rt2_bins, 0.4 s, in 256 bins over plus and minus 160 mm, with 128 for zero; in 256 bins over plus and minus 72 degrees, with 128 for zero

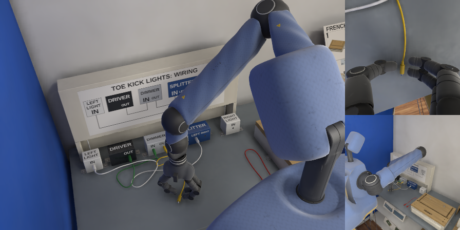R 560 18 15, -1 0 -100, -62 -79 0, 23, tips 0 -24 158, 15 22 160, -15 22 160. Base. Camera -168 310 1030, 73 -28 -63, -40 -91 -6

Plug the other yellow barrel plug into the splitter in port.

0 128 128 122 128 128 128 216 128 128 128 128 128 128 128 128 128 128 128 128
